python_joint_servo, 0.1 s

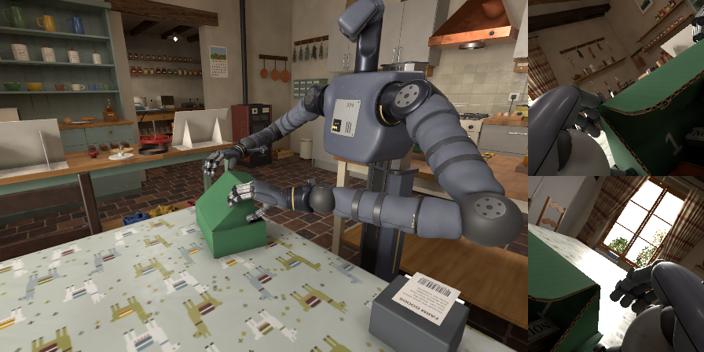R joints 17 62 -39 122 9 -14 53, 517 -160 147, 51 44 -74, 64 38 67, 51, tips 15 14 124, 21 79 125, 4 81 125, -12 81 122, -28 84 109. L joints 28 54 -63 123 -38 -28 93, 506 83 127, 60 -45 -67, -59 32 -74, 51, tips 14 -14 125, 21 -79 126, 4 -80 125, -13 -80 122, -28 -82 109. Torso joints 652. Base. Camera 699 728 433, -35 -88 -30, -93 38 -1
right.servo_j([0.295, 1.077, -0.688, 2.135, 0.164, -0.246, 0.933])
right.gripper.move(0.051)
right.move_thumb(0.015, 0.014, 0.124)
right.move_index(0.021, 0.079, 0.125)
right.move_middle(0.004, 0.081, 0.125)
right.move_ring(-0.012, 0.081, 0.122)
right.move_little(-0.028, 0.084, 0.109)
left.servo_j([0.492, 0.938, -1.092, 2.144, -0.662, -0.491, 1.618])
left.gripper.move(0.051)
left.move_thumb(0.014, -0.014, 0.125)
left.move_index(0.021, -0.079, 0.126)
left.move_middle(0.004, -0.080, 0.125)
left.move_ring(-0.013, -0.080, 0.122)
left.move_little(-0.028, -0.082, 0.109)
torso.move(0.652)
base.move(0.000, 0.000, 0.000)

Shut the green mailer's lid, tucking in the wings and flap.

right.servo_j([0.496, 1.148, -0.828, 2.217, 0.334, -0.469, 0.937])
right.gripper.move(0.056)
right.move_thumb(0.015, 0.011, 0.124)
right.move_index(0.021, 0.082, 0.126)
right.move_middle(0.004, 0.083, 0.125)
right.move_ring(-0.012, 0.083, 0.122)
right.move_little(-0.028, 0.085, 0.109)
left.servo_j([0.490, 0.935, -1.091, 2.142, -0.666, -0.490, 1.620])
left.gripper.move(0.048)
left.move_thumb(0.015, -0.016, 0.124)
left.move_index(0.021, -0.076, 0.125)
left.move_little(-0.027, -0.083, 0.109)
